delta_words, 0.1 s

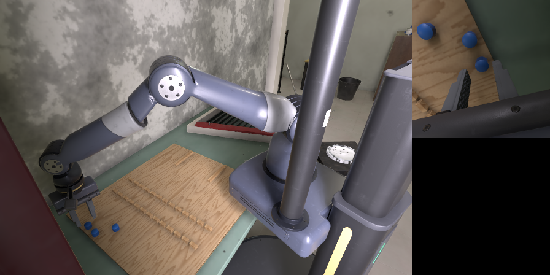R -374 566 475, 0 100 0, -72 0 -69, 34. Base. Camera 615, -1 53 85, 100 3 0

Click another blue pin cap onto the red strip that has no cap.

R down 12 near 1 ccw 1 B500500500
